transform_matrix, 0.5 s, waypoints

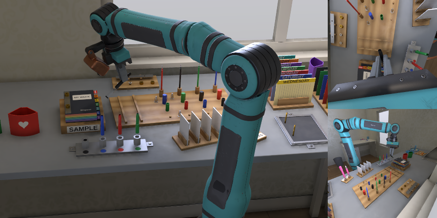R 380 363 180, 17 -18 -97, -75 -66 -1, 8. Camera -1189 -23 1047, 84 13 -52, 17 -98 3
matrix: 0.639 -0.750 0.171 0.380 -0.727 -0.662 -0.184 0.363 0.251 -0.007 -0.968 0.180; gripper: 0.008

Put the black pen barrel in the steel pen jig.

matrix: 0.570 -0.547 0.613 0.248 -0.373 -0.837 -0.400 0.420 0.732 -0.001 -0.682 0.192; gripper: 0.000
